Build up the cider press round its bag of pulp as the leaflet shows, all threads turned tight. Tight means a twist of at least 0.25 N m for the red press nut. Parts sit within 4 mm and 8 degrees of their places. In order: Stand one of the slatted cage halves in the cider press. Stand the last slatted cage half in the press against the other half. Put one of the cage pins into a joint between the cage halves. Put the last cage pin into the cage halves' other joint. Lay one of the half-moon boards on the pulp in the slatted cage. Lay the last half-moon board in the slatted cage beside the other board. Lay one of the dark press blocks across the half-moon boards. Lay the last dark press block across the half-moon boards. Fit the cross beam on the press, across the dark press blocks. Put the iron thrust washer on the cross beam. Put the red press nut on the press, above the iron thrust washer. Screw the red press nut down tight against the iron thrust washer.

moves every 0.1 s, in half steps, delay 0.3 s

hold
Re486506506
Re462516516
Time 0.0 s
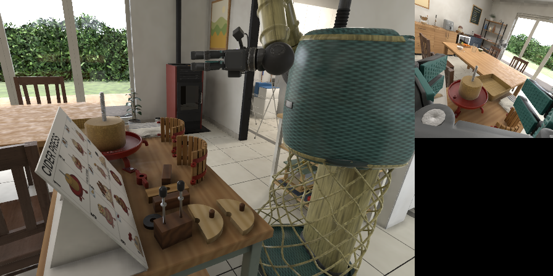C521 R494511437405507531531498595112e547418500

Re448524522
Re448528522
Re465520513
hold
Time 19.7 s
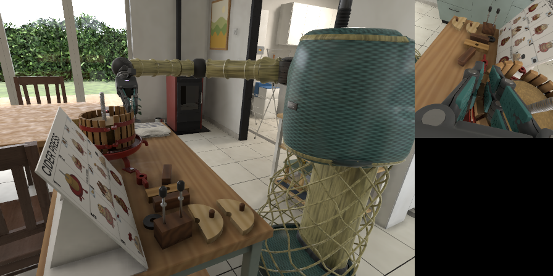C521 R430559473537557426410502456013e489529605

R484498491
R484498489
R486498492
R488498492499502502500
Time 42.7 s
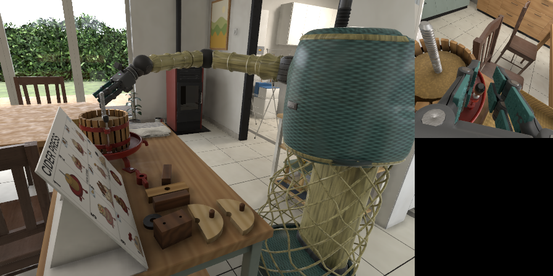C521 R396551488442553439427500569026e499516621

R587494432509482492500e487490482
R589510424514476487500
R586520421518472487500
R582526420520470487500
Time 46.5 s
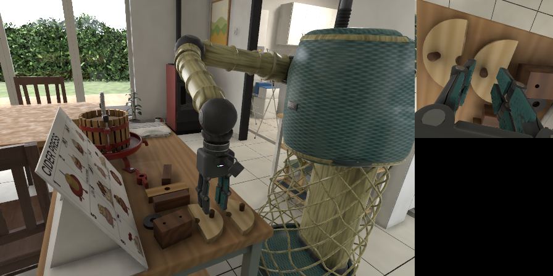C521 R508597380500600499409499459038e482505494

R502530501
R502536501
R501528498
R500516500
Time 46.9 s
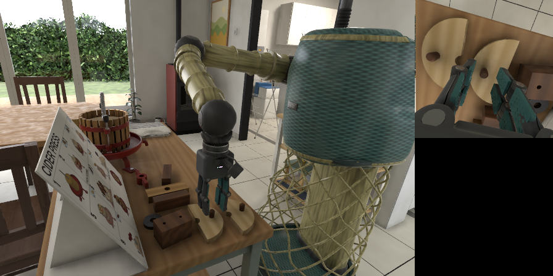C521 R508599380501600500409500459038e482506494

hold
hold
R500498500500500500462
hold
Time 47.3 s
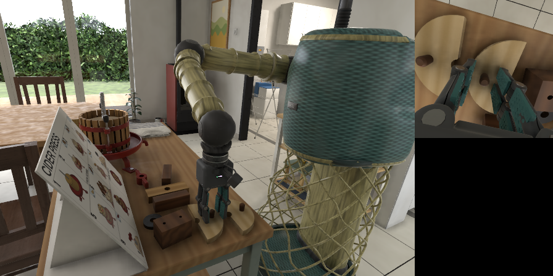C521 R508604380501600500409500459038e482510493

hold
hold
R500500500
hold
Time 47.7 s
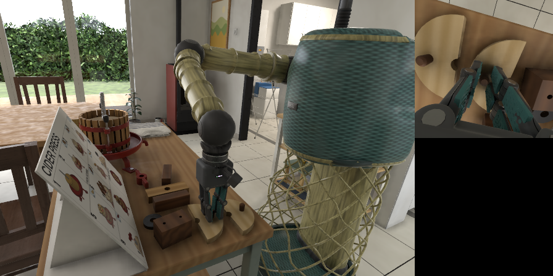C521 R508604380501600500409500459011e482510493

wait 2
R500474500
R497448503500502500500
R486422513500510500500
R472408523500520500500
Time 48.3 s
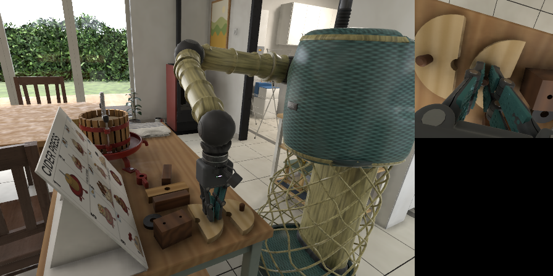C521 R508604380500600500409500459010e482510493

R451410532501536498500
R435422537501550498500
R422434540502560501500
R417440540502566501500
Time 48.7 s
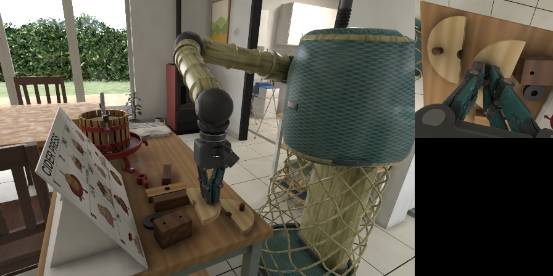C521 R505589383500600499406500466010e482501498

R415444540500568500500
R411450541500568500500
R411454541502566501500e497478539
R409454540502566501500
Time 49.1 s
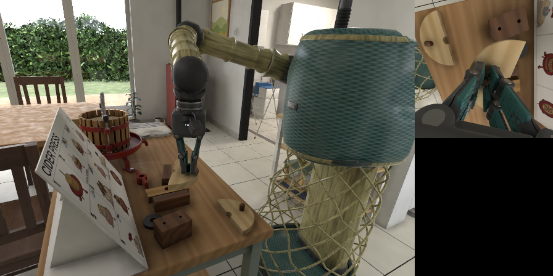C521 R489574391501600500400501509010e480491509

R407456541500568500500
R409458542499568502500
R408462544501566502500
R406462543502566501500
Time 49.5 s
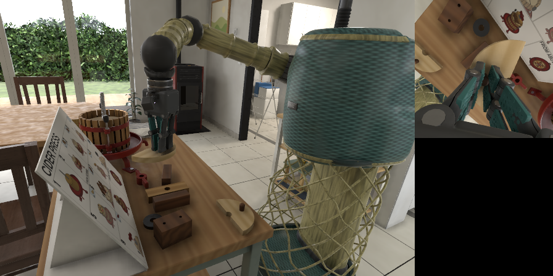C521 R470563400501600500417501556010e480485519

R408464544500566500500
R407466546499568502500
R407468548501568502500
R406470550502566501500
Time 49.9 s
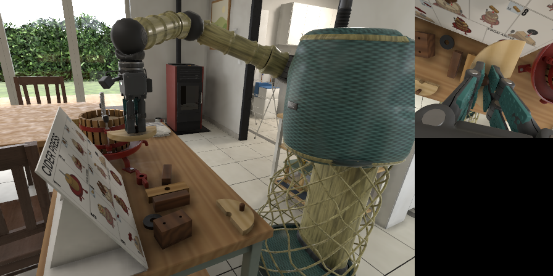C521 R449555409501600499455501589010e480481525

R408472550500566500500
R409474555499566502500
R412478558501566502500
R413480562502568501500
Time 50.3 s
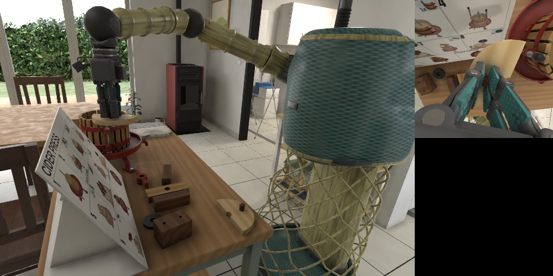C521 R426547421501600499511501599010e481478529

R414486565500568500500
R420494573500566500500
R432506582501560502500
R449518587501552502500
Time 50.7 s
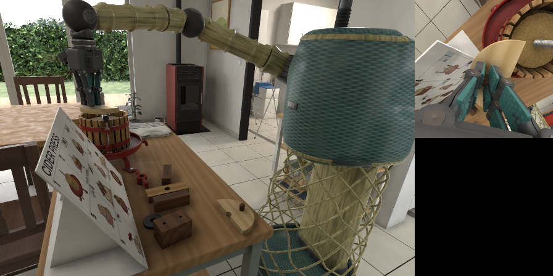C521 R409543432500600499553500585010e481478529

R478530577500536500500
R499536562500520500500
R508534538
R510524517
